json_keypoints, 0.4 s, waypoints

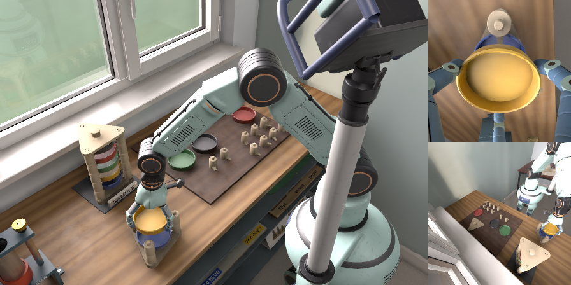R 390 377 134, 5 10 -99, -66 75 4, 101, tips 0 -61 147, 51 29 146, -50 28 147. Base. Camera -195 761 1041, 50 -56 -66, -74 -67 2
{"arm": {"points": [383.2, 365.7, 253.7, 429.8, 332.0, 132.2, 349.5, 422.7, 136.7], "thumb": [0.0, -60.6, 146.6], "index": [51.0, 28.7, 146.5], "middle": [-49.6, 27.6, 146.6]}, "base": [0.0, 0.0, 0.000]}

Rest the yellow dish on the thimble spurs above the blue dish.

{"arm": {"points": [381.5, 366.7, 223.3, 424.4, 338.3, 102.5, 353.7, 418.1, 105.8], "thumb": [0.0, -50.3, 146.8], "index": [38.1, 20.8, 146.4], "middle": [-37.4, 19.1, 146.4]}, "base": [0.0, 0.1, 0.000]}
